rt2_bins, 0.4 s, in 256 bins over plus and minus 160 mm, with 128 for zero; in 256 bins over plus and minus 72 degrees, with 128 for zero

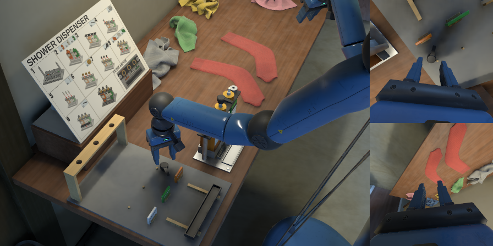R 347 -436 1121, 33 -27 -90, 64 77 0, 32. L 582 164 872, 0 0 -100, 65 76 0, 44. Base. Camera 137 928 1910, 31 -63 -71, -89 -45 1

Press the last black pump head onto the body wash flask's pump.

0 128 128 128 128 128 128 169 128 128 124 128 128 127 135 128 128 128
